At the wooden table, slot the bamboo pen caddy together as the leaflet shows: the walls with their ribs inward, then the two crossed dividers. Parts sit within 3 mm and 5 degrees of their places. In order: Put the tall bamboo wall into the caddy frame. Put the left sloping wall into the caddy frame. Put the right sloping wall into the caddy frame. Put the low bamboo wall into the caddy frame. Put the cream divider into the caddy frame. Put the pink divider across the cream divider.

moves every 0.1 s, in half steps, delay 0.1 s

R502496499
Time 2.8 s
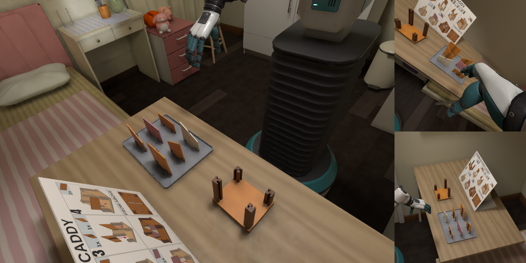C545 R498587430500600500431500427096t515488623i521606624m504606625r487607622l472604602e513494516

hold
Ri501500500r500489501l500498501
Ri502500500m501500500r500458494l502476507
Rm502500500r502436467l506446496
Rm502500500r503448447l507438468
Ri501500500r502476456l504462454
Rl502488462
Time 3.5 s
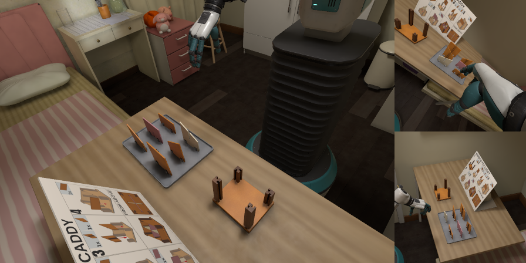C545 R498587430500600500431500427096t515488623i523606624m506606625r489543592l477551598e513493516

Rl500500484
Rt500501500i500499500m500499500r500501495l501500494
R504494499t500512501i500485501m500488500
R504488499i500485501
R502488499t500514501i500487500m500488500
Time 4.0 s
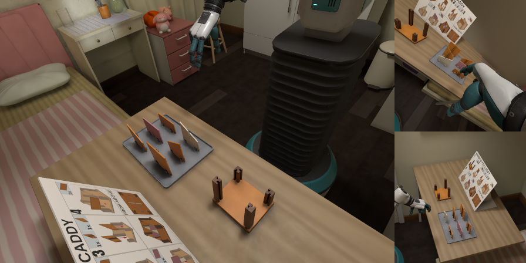C545 R498586430500600500431500427096t515491624i524601625m506603625r490540567l479539560e513493516

R502492499t500512500i500489500m500488500
Rt500513500i500488500m500488500
Rt500513500i500488500m500488500
Rt500512500i500488500m500488500
Rt500510500i500495500m500488500
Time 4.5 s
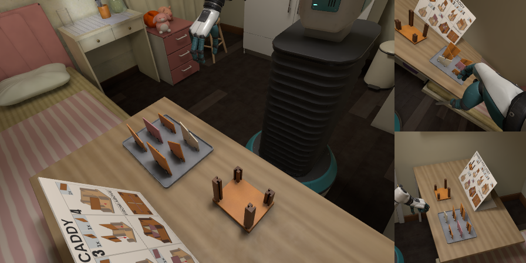C545 R498585430500600500431500427054t515512624i524579625m506583625r490540566l479539559e514493517

Rt500502500i500495500m500495500
R504494499t500502500i500498500m500496500
R505494497
Rt501511498i500495499m500493498r500500498l500501499
Rt500503499i500498499m500498499r500500499l500501500
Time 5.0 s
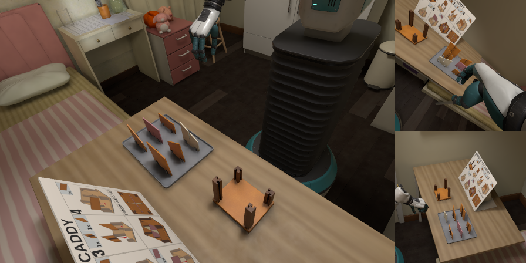C545 R499585430500600500431500427037t515520624i524571625m506572625r490540566l479539559e515492517

Rt500501500i500501500m500501500r500499500l500500501
Rt499496501r500500501
B500501501
B501508506
R504496499 B502520516
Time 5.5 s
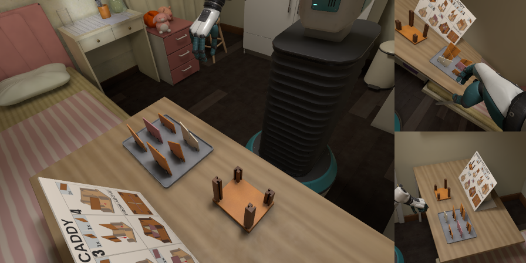C545 R499585430500600500432500427034t515522624i524571625m506571625r490540566l479539560e515492516

B503534528
B504547537
B505556544
B505561548
B505560549
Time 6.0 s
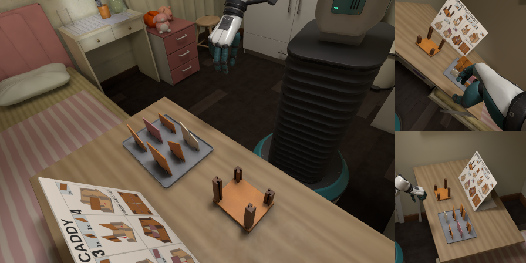C545 R517585403500600500440500420034t515522624i524571625m506571625r490540566l479539560e524490489

B505557546
B504549539
B503539531
B502525521
B501511509
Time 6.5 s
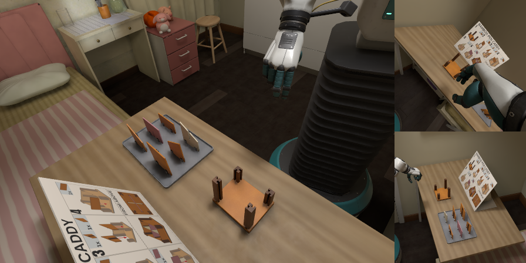C545 R548585368500600500453500412034t515522624i524571625m506571625r490540566l479539560e540493457

hold
hold
hold
hold
hold
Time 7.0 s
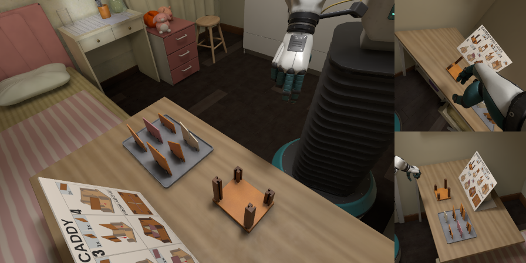C545 R550585366501600500454500411034t515522624i524571625m506571625r490540566l479539560e542493454

hold
hold
hold
hold
hold
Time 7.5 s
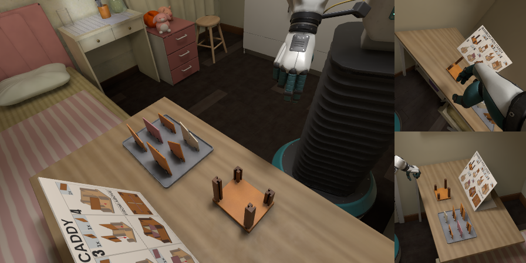C545 R551585365500600500454500411034t515522624i524571625m506571625r490540566l479539560e542492453

R504502499
R502516499e493526502
R501538496502500499500e490544497
R500562494505500497500e487560486
R500576492505500497500e483564477
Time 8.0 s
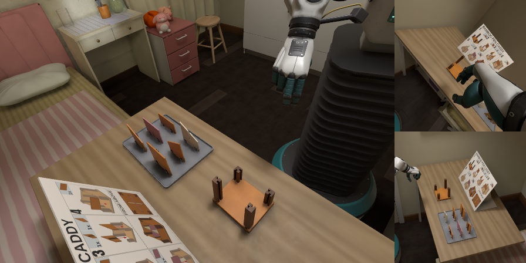C545 R551589365501600501454501411034t515522624i524571625m506571625r490540566l479539560e541496452

R500574494505500497500e483562477
R501562496504500499500e486556484
R501552496504500499500e489552489
R502542499e492550498
R502520499502500499500e495532505
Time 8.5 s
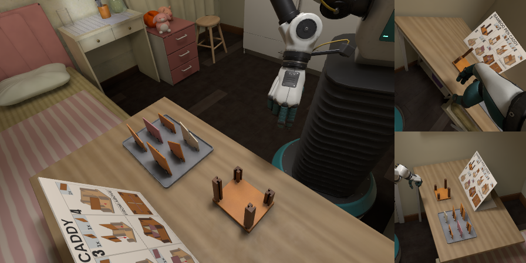C545 R550607364503600505454506411034t515522624i524571625m506571625r490540566l479539560e538510446

hold
hold
hold
hold
hold
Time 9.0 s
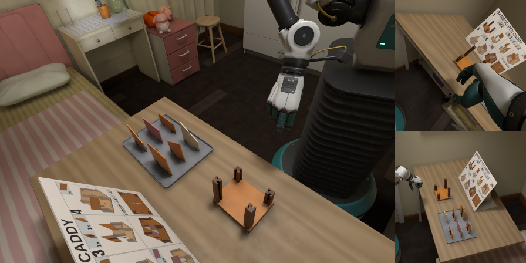C545 R550610364504600506454507411034t515522624i524571625m506571625r490540566l479539560e538513447

hold
R501496498498500501500
R496490493495498503500
R489482487493496504500
R480474482490496508500
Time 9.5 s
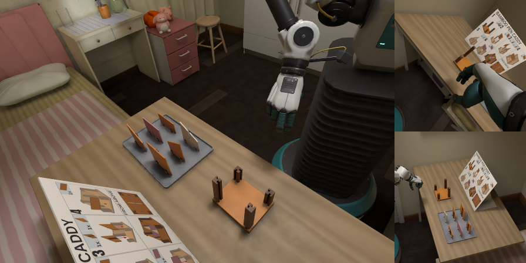C545 R549610363503600505455505411034t515522624i524571625m506571625r490540566l479539560e538514447

R473468478485494508500
R465462476482494512500
R460454473480494513500
R453448473479494517500
R447442473476494520500
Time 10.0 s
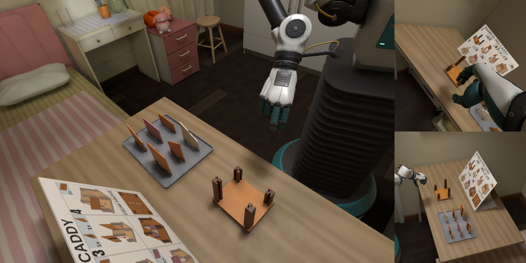C545 R541601357494599492459490409034t515522624i524571625m506571625r490540566l479539560e536519454

R438436475473494522500
R431432479472496526500
R423428485472498528500
R419426493473500530500
R413424499472502534500
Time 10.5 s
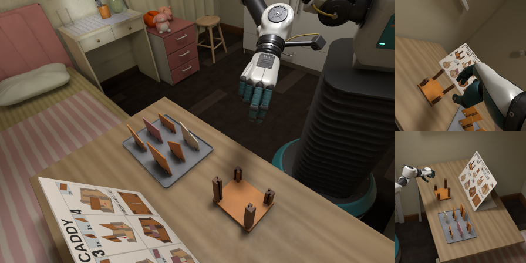C545 R523585350476592469468462413034t515522624i524571625m506571625r490540566l479539560e532531465

R411426507474506536500
R407430514475510537500
R407436522478512535500
R407444531480516536500
R405452536482520537500
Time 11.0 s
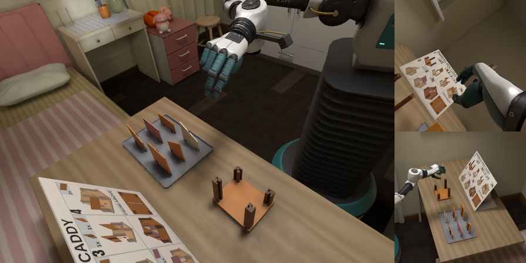C545 R498567352448572454479437425034t515522624i524571625m506571625r490540566l479539560e529552473

R406464541486524536500
R404474547489528532500
R397482557492534529500e507620473
R387494567496542524500e512622458
R380508575502550515500
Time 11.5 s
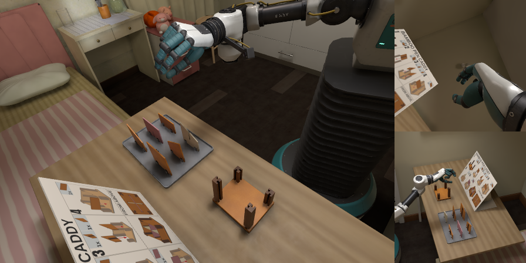C545 R472558364421548462484424437034t515522624i524571625m506571625r490540566l479539560e530577472

R379528579507556506500
R390544576511556497500
R408564564514552487500
R427574547517546482500
R447584527521538477500
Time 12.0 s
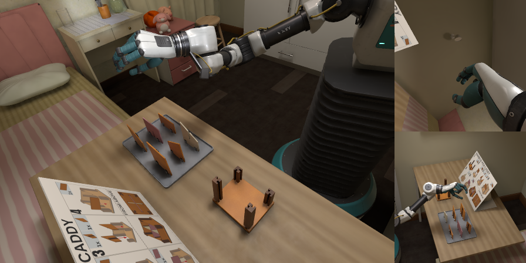C545 R442567384412547503459428444034t515522624i524571625m506571625r490540566l479539560e533600455

R467586506524530473500
R487584488526522472500
R502578469527516470500
R513570458527510470500
R522558450524504471500
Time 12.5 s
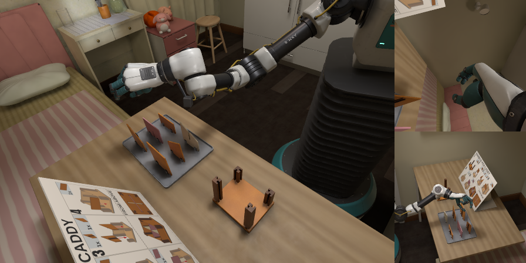C545 R434590385430562535431453444034t515522624i524571625m506571625r490540566l479539560e538607429

R529548446524500473500
R534538443523498477500
R536530443520496479500
R536522445520494481500
R533514453517492484500
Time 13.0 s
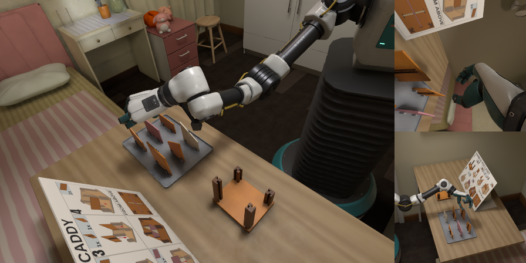C545 R442603371445567549424483438034t515522624i524571625m506571625r490540566l479539560e543604409

R531508461514492487500
R527504468511494491500
R521500477508496494500
R514500485505498495500
hold
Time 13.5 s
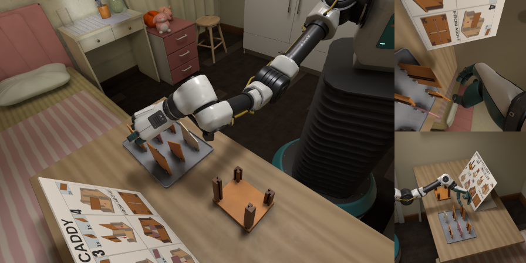C545 R449607361449567554426499432034t515522624i524571625m506571625r490540566l479539560e547600399

R504496499
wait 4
R503494503
hold
hold
hold
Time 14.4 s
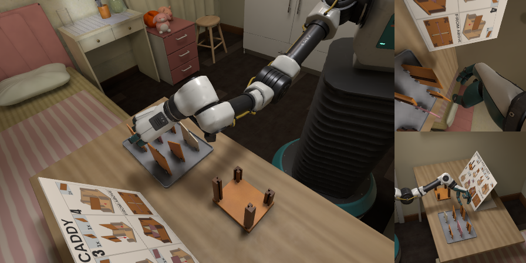C545 R449606361450567555426500432034t515522624i524571625m506571625r490540566l479539560e548600398

R501512502t500506500i500496500m500496500
R501532502
R501552504i500495500m500495500
R501558504t500505500i500495500m500495500
R503556505t500504500i500495500
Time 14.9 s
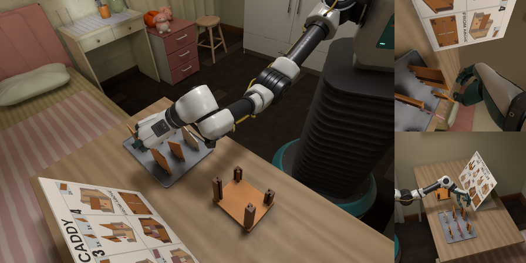C545 R449615361450567555426500432024t515528624i524567625m506567625r490540566l479539560e548602400

R503544503t500504500i500495500m500495500
R504530501t500504500i500495500m500495500
R502520501t500504500i500495500m500495500
R502510501t500504500i500495500m500495500
Rt500504500i500495500m500495500
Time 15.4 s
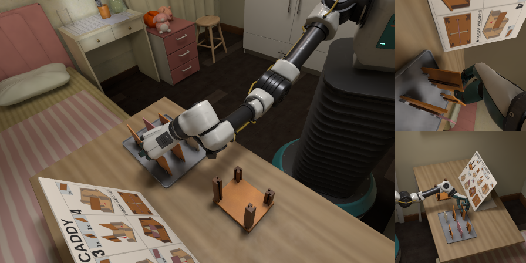C545 R449625361450567555426500432010t515534624i524559625m506559625r490540566l479539560e550606402

Rt500504500i500495500m500495500
R504496501t500505500i500495500m500495500
Rt500505500i500495500m500495500
Rt500503499i500499499m500499499r500500499l500500499
R503490503t501504498i499499499r500500498l500500498
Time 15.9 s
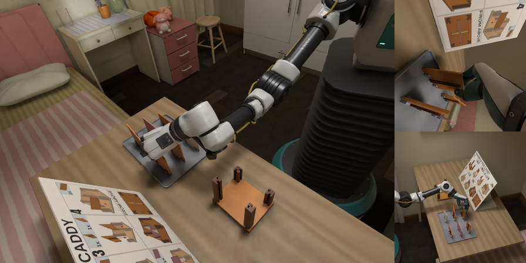C545 R449625361450567555427500432001t515537625i524553626m506554626r490540566l479539560e550606402

R503484503r500500497l501500497
R502468501499500502500r500500497
R502458501t500503499l500501498
R504454501
R503458503
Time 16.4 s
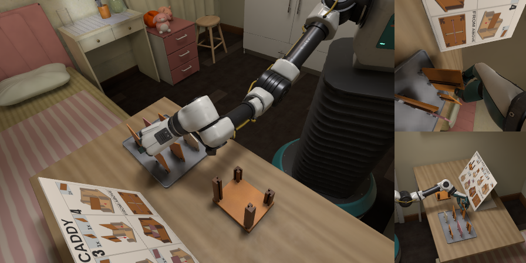C545 R449620361449567555427500432001t515538624i523554626m506555625r490540563l479540556e549605401

R502464501
R501476502
R504486501r500501499
hold
hold
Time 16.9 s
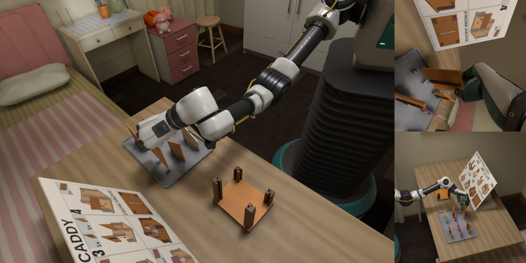C545 R449614361449567555426500432001t515538624i523554626m506555625r490541562l478540556e548603400

hold
R506482500
R512466495
R528444481498500499500
R549432466498498499500
R567430452498498501500
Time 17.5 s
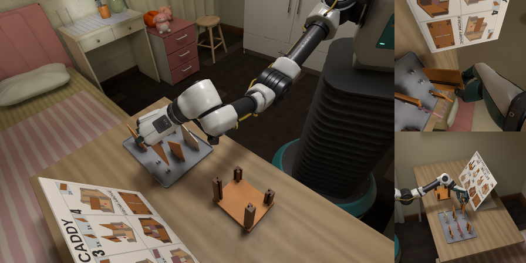C545 R452607359449567554427499432001t515538624i523554626m506555625r490541562l478540556e549602399

R577438446498498501500
R582448441496498501500
R585456440
R586464436496500499500
R586470434496498501500
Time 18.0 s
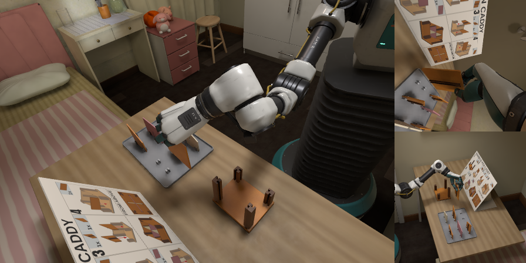C545 R472594344448568551428497431001t515538624i523554626m506555625r490541562l478540556e558600388

R588476435496498501500
R590480437496498501500
R588486437
R585496438496498499500
R570508449
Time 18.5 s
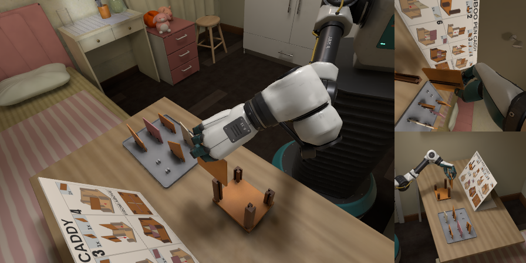C545 R494589327447570548429494430001t515538624i523554626m506555625r490541562l478540556e572598376

R552518462498498501500
R530522479
R514520493
R504510501
hold
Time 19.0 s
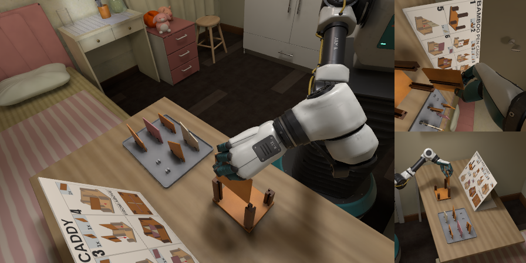C545 R503595320446570546430493429001t515538624i523554626m506555625r490541562l478540556e581599373

hold
R502500501499500498500
R502504499497502497500
R502506501
R502508501
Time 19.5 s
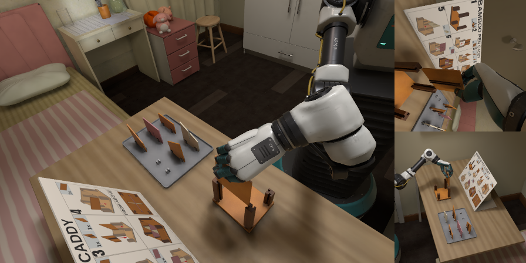C545 R503596319447572546429493430001t515538624i523554626m506555625r490541562l478540556e581599374

R501512502
R503514503
R504510501
hold
hold
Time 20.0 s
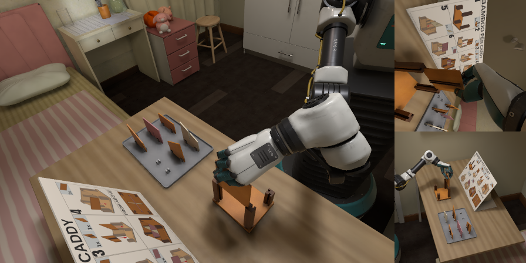C545 R503599320447572546429493430001t515538624i523554626m506555625r490541562l478540556e581601375

hold
R501518502
R501540502499498502500
R501556502
R502554501
R502554501
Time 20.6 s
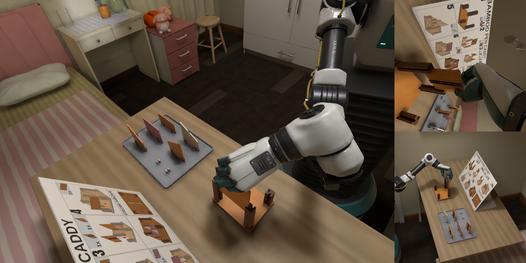C545 R503607320446571545430492429001t515538624i523554626m506555625r490541562l478540556e582605377

R504552501
R504544501
R502536501
R501526502
R501516502
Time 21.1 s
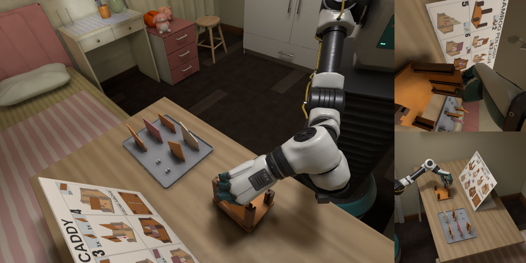C545 R503620319446571545430492429001t515538624i523554626m506555625r490541562l478540556e583610380

R502504501500500500500
hold
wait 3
R504496501t500501500i500499500
R504492501t501500500i500501500m500499500
R504486501t500498500i500502500m500502500
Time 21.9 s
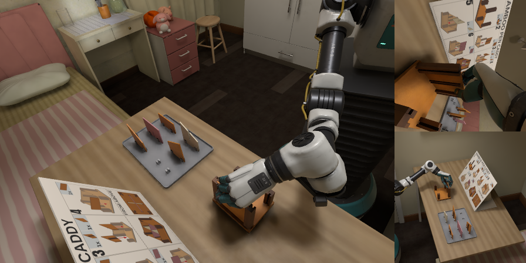C545 R503622320447571545430492429002t515538624i524554626m506555625r490541562l478540556e583611380

R501474502t500496500i500504500m500505500
R499450504t500489500i500512500m500511500r500500501l500500501
R491432510i500512500m500511500r500500502l500500502
R469436531501500498500l501499503
R442450553r500500502
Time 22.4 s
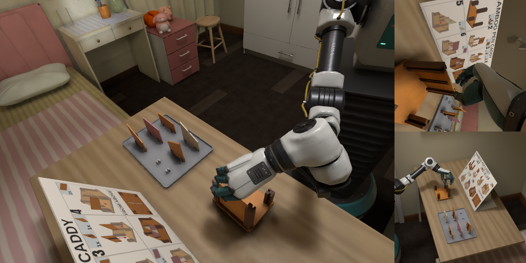C545 R501612321446571545430492429023t515528624i523566626m506566625r490541563l478540557e582608379

R426468567501502496500r500500502
R423476570
R423482570501502498500r500499501
R423488568501502498500r500499501
R423492570499502496500
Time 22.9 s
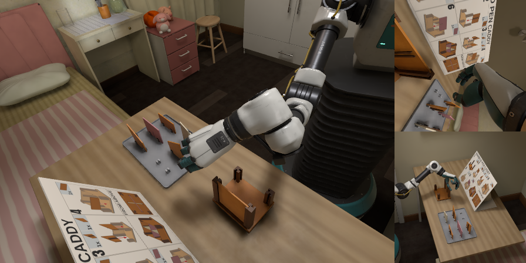C545 R482606338449573546429495430027t515526624i523568626m506567625r490540565l479539559e568608385

R423494570
R422496572501500498500
R421500570501500498500
R423502570499502496500
R423504570
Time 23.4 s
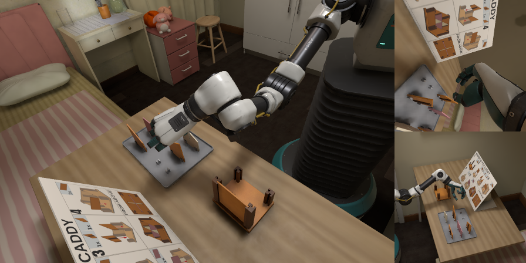C545 R461607355452574547428497431027t515526624i523568626m506567625r490540566l479539559e553606397

R423508570501502498500
R423514568501500498500
R425520569499500498500
R430526566499500498500
R439536556501502498500
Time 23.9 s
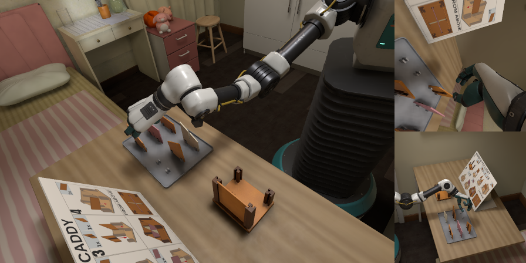C545 R441611373455576547427499431027t515526624i523568626m506567625r490540566l479539559e542601408

R453540543
R474536526500500500500
R491524512
R501512502
R504500501
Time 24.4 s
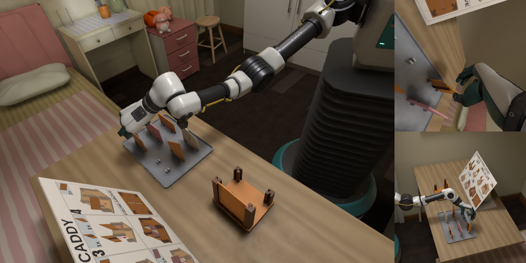C545 R432621381456576548427501432027t515526624i523568626m506567625r490540566l479539559e538598412

hold
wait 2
R504512501498500499500t500505500i500494500m500495500
R504528501
R504540501t500505500i500494500
R504538501t500504500i500493500m500495500
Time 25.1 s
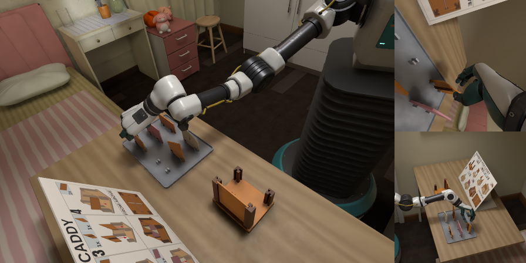C545 R432624381456577547427500432020t515529624i524564626m506564625r490540566l479539559e538599413

R504530501t500504500i500494500m500495500
R504518501t500504500i500493499m500495500
R504506501t500504500i500493499m500495500
R506502502t500504500i500494500m500495500
Rt500504500i500496500m500495500
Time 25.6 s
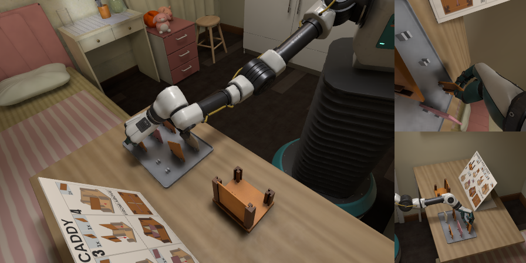C545 R432632381456577547427500432006t515535624i524554625m506557625r490540566l479539559e539601413

Rt499500500i500500499m500495500
Rt500504498i499497498m500499499r500500499
R503494503i499497499m500501499r500501498l500500498
R503490503t501506499i499496500m500500499r500500497
R503482503r500500497l500500498
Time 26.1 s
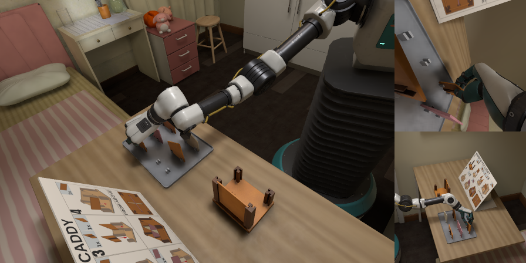C545 R432632381456577547427500432001t515536624i524552625m506553625r490540565l479539559e539601413

R504470501
R502458501
R504454501r500501499l500501499
R503456503
R504466501
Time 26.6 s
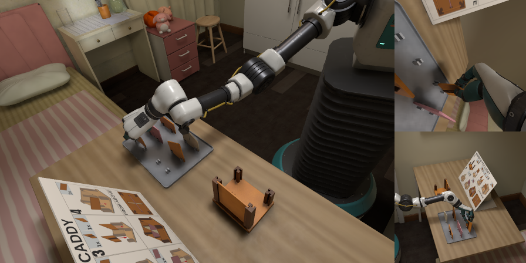C545 R432625381456577547427500432001t515537625i524551626m506554625r490540562l479539557e539599413

R504474501
hold
hold
hold
R509480498
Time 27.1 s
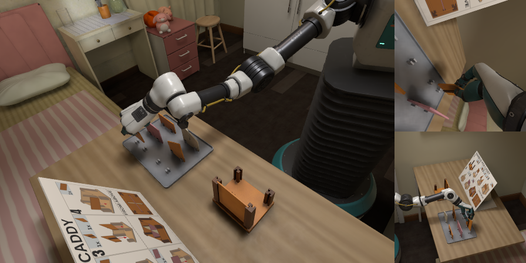C545 R432621381456577547427500432001t515537625i524551626m506554625r490541562l478540556e538598413

R516464494500494500500
R539448479498484499500
R561444465498474499500
R581446454496466499500
R591450448496462499500
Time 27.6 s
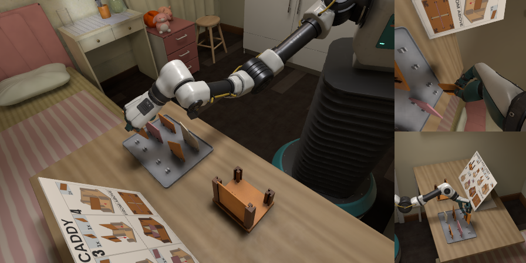C545 R440611375451577540436499423001t515537625i524551626m506554625r490541562l478540556e539601416

R593458447499460498500
R594464445499460498500
R594470443497460497500
R594474443497460497500
R592476444497460497500
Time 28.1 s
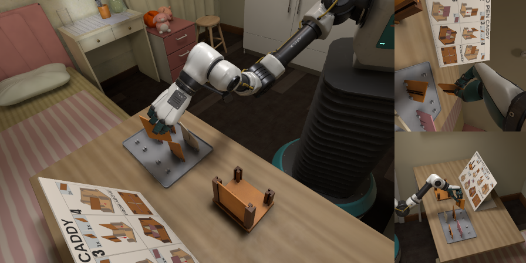C545 R463602360441578519467498406001t515537625i524551626m506554625r490541562l478540556e542609420

R594478445497460497500
R592480444497460497500
R592482442497458497500
R592482442497458497500
R592484442497460497500
